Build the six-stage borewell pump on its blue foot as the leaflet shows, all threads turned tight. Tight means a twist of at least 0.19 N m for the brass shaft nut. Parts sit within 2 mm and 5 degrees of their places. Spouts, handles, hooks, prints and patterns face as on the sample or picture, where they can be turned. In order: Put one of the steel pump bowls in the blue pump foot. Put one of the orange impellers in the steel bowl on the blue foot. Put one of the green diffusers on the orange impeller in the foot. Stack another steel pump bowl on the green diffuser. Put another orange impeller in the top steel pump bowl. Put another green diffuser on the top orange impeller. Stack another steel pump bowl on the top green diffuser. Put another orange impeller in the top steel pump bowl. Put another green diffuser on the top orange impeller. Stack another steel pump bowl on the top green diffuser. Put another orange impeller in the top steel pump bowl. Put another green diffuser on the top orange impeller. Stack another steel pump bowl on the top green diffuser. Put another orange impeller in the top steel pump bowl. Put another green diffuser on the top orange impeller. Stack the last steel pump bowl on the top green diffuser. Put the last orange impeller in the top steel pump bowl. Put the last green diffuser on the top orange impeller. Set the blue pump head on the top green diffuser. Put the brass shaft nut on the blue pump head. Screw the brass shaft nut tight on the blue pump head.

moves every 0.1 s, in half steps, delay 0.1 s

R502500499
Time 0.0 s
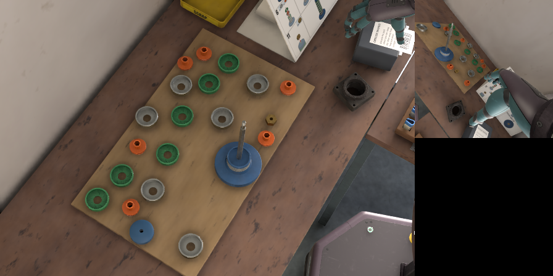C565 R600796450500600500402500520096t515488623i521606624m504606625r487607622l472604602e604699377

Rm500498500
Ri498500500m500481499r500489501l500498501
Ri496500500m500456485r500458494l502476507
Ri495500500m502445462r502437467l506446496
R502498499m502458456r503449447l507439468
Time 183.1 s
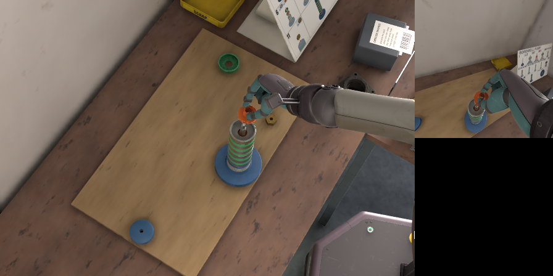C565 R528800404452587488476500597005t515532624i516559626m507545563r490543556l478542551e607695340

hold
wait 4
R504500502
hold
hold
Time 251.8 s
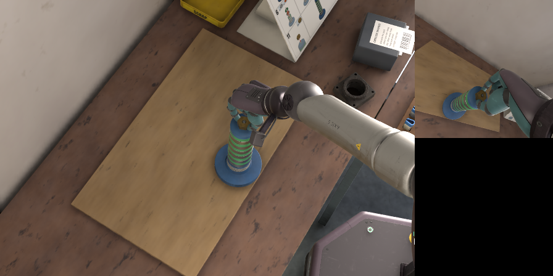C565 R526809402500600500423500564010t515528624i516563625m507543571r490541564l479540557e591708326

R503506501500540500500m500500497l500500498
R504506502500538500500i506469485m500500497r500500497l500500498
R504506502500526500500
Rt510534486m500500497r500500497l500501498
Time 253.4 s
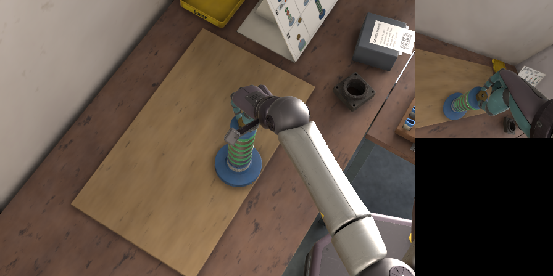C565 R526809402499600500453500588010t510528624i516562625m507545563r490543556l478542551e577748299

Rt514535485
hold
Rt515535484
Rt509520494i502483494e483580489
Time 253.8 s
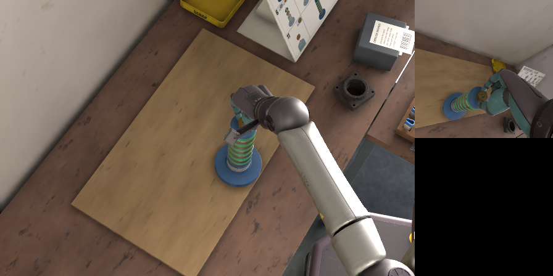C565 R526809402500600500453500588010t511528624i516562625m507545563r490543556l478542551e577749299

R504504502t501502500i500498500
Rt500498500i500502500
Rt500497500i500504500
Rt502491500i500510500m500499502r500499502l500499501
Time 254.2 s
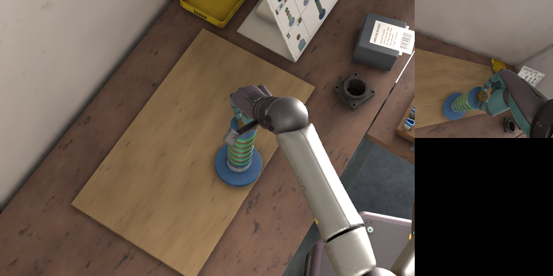C565 R525809402500600500453500588013t510526624i516564625m507545563r490543556l478542551e575759298

Rt504487500i499516500m500499506r500499504l500498503
R506494501t505487500i499518500l501498506e501506497
R506474501t504492500i499515500m499500506r500499506l500499503e499510498
R506462501500484500500t502500500i500503500m499500506l500500502e498496504
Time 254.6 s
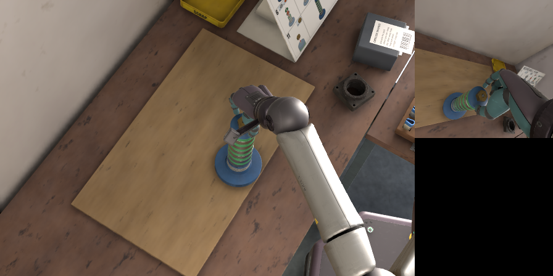C565 R526808402500600500453500588033t514514624i515580625m507543569r490542560l478540555e575759298

R504468502500450500500t500503500i500496500r500500503l500500502e496456519
R504484502500416500500i500494500r500500502e492422539
R502494503498392501500r500500502e477420563
R502498503499382503500l500500502
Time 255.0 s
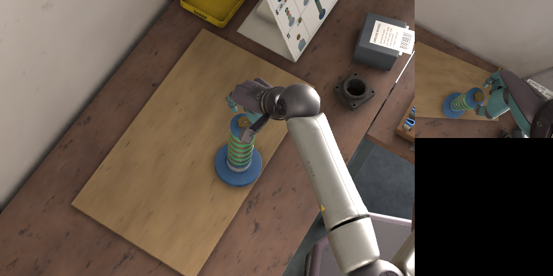C565 R526804402501600500429501570031t515515624i515579625m506543574r490541564l478540557e574754300

R502498503501374502500r500500502e461432605
R501498502501368502500r500499501
R501496502499364503500l501499501e457456631
R502496503498364504500
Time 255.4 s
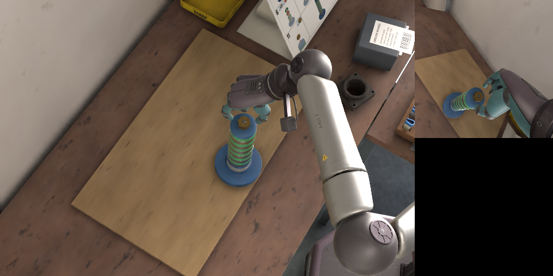C565 R526804402502600500400502505030t514516624i515578625m506543574r490540566l478540559e569742316

R504498502497364502500
R506500501497364502500e488458630
R506500501497362499500e509436633
R506496501498364501500e525426629
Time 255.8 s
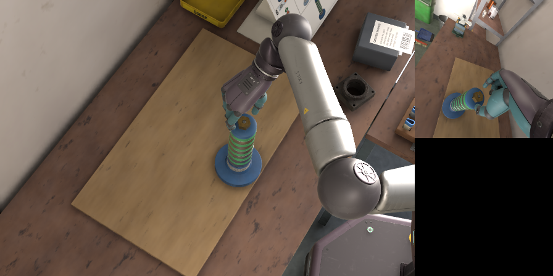C565 R526805402501600500426501433030t514516624i515578625m506543574r490540566l479539560e563737337

R504492502499398503500e523448597
R502492503499442503500e515474555
hold
hold
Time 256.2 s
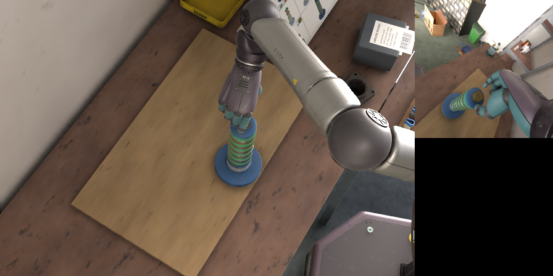C565 R526804402500600500471500404030t514516624i515578625m506543574r490540566l479539560e567727354

hold
hold
R502506499500502500500t501504500i500495500
R500520500500506500500
R500528500500508500500t500504500
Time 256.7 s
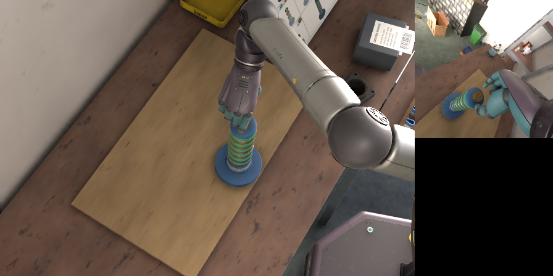C565 R526804402500600500472500404027t515518624i515576625m506543574r490540566l479539560e567727355

R501524502t500504500i500497500
R503514501i500497500
Rt500503500i500497500
Rt500503500i500497500
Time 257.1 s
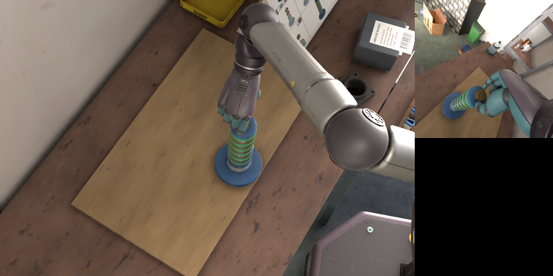C565 R526808402500600500469500405021t515522624i515572625m506543574r490540566l479539560e566729355

Rt500503500i500497500
Rt500503500i500497500
Rt500503500i500502500
Rt500503500
Rt500503500
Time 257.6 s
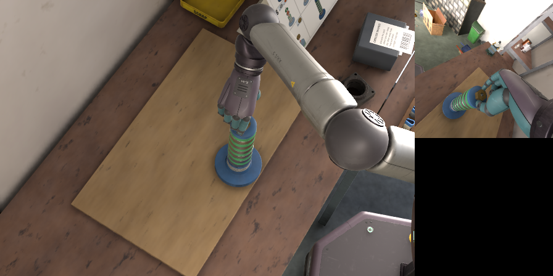C565 R526808402500600500469500405016t515525624i516570625m506543574r490540566l479539560e566729355

Rt500504499i500494499
Rt501515496i502482496m500500498r500501498l500500498
Rt503526491i504472491m500500497r500500497l501500497
Rt503530488i504472489m500500497r500500497
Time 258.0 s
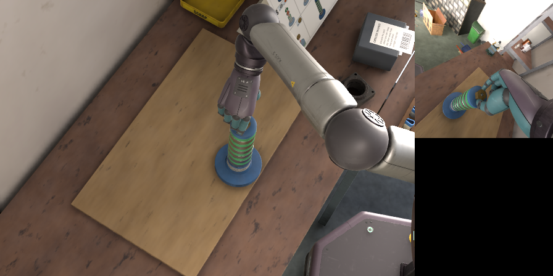C565 R526808402500600500469500405011t515529624i516566624m506543573r490540566l479539559e566729355

Rt503531487i504471488m500500497r500500497l501501497
R504500499500514500500m500500497r500500497
R503502501500530500500m501500497r500500497l500500498
R500504500500544500500t505531487m500500497r500500497l500500498
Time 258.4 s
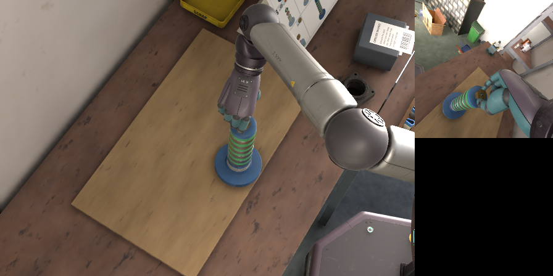C565 R526809402500600500467500405009t515530623i515565624m506543569r490540562l479540555e566728354

R500506500500552500500m500500497l500500498
R501506502500554500500m500500497r500501497l500501498
R501504502500554500500
R499504503500556500500t512531486m500501498l500501498
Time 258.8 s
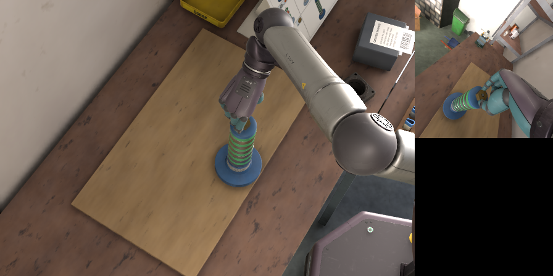C565 R526809402500600500444500417009t509530623i515564624m506543566r490540559l479540553e568726351

R501504504500556500500
R502504503501548502500t516532487m500501498r499501499l500501499
R503504505501536502500
R503502505500526500500
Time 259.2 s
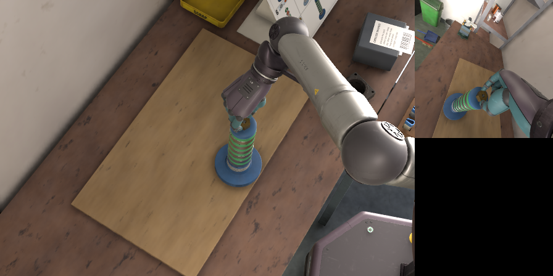C565 R526809401500600499422500437009t506530623i516563624m506544563r490541557l478541551e571723346

R503504505500522500500t518533486i505474489r500502499
R503504505500522500500
R503504505500522500500
R505504504500520500500
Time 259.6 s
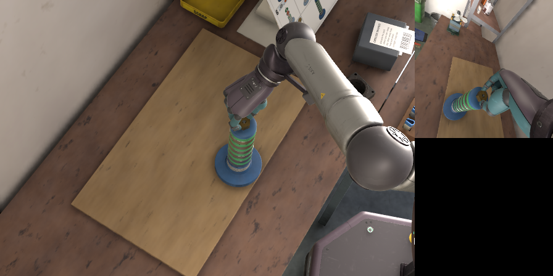C565 R526809401500600499415499448009t507530623i515563624m507545562r490543556l478542551e572721343

R505504504500520500500t519533486i505475490
R505502504500520500500
R505504504500520500500
R503500501500496500500t519534485i505474489
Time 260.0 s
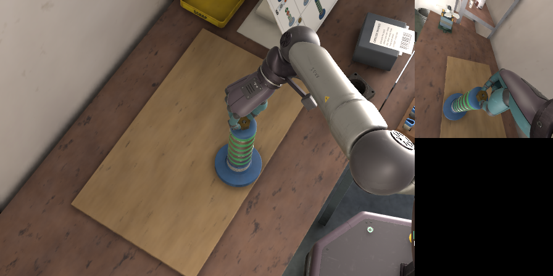C565 R526809401499600499410499457009t509530623i515564624m507545562r490543556l478542551e573720341

hold
hold
hold
hold
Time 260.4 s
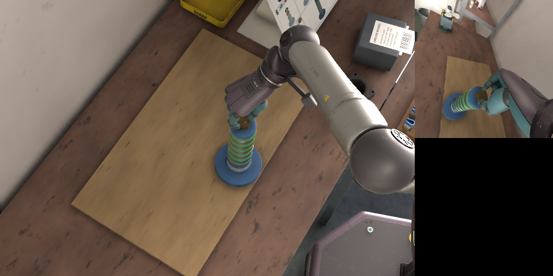C565 R526809402499600499411499455010t511530623i515564624m507545562r490543556l478542551e573720342

R503500501500506500500
R503502501500518500500
R503504498500532500500
R503504498500540500500t517533485
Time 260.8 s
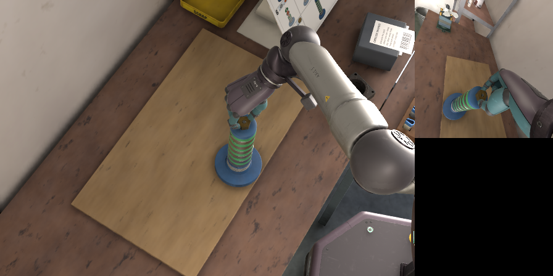C565 R526809402499600499409499459010t511530623i516564624m507545562r490543556l478542551e573720341

R503504498500538500500
hold
Rt519534485
R503502501500508500500
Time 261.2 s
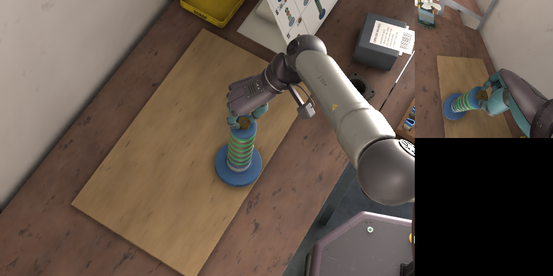C565 R526809401499600499403499475010t510530623i517564624m507545562r490543556l478542551e575719337

hold
hold
R503502501499504498500t517529488i502476490
Rt508513497i500490497
Rt500499500i500501500
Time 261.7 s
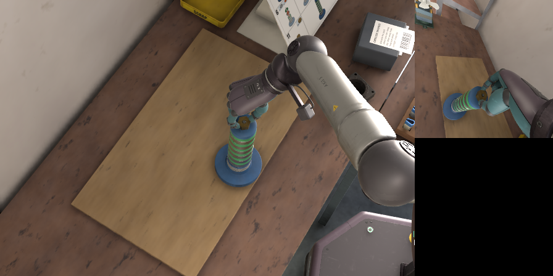C565 R526809401499600499403499476010t509530623i517564624m507545562r490543556l478542551e575719336

Rt501497500i501503500
Rt502496500i501505500
R501496502t504484500i500515501m500499504r500498504l501498502
R503486501t506477500i499524500m500498507r500499503l501497503
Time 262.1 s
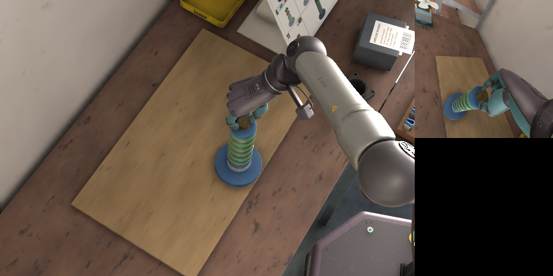C565 R526809401500600499403500477014t508527623i517567624m507545562r490543556l478542551e575719336

R503472501t506479500i498523500m500498508r500498507l500499504
R509450499t503493501i498508500m500500506l500499503
R520434494t501501501i499497500m500501505r500500504
R539428486t500504501i500493501r500500502l500500502
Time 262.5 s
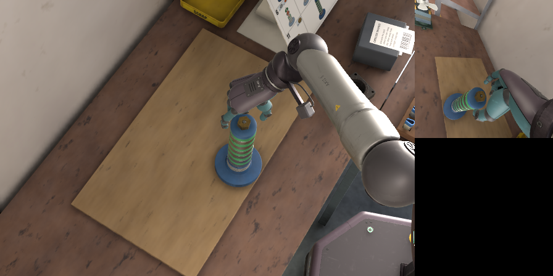C565 R527805401500600499402500478047t515505624i515591625m507542571r490541562l478540555e577717336

R557434477i500496500r500500502l501500502e556458468
R568450472i500498500
R566464473t500501500r500500502l501500502
R548480483l500500502
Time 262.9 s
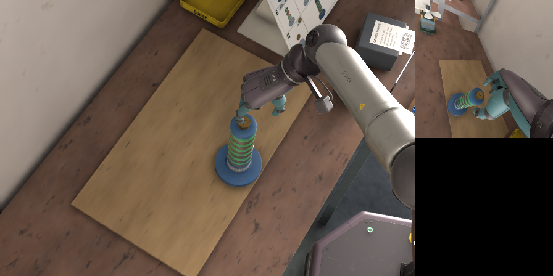C565 R534794398500600499402499478040t515509625i515584625m506543574r490541565l479539557e586710331

R528490491
Rr500499500
hold
hold
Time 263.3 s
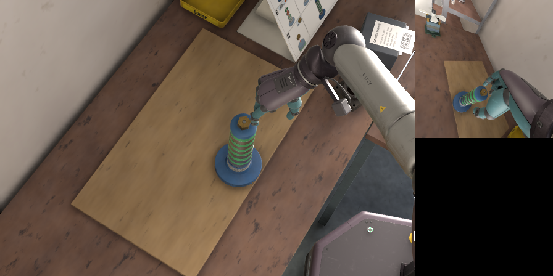C565 R540792396500600499402500478039t515509625i515584625m506543574r490541566l479539559e591707329

hold
hold
hold
hold
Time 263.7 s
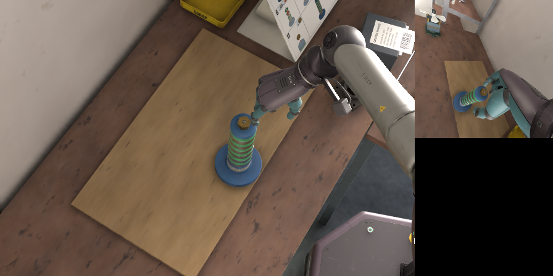C565 R540792396500600499402500478039t515510625i515584625m506543574r490540566l479539559e591707329

hold
hold
hold
hold
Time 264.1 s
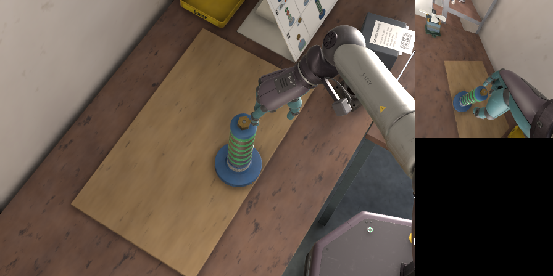C565 R540792396500600499402500478039t515510625i515584625m506543574r490540566l479539559e591707329

done
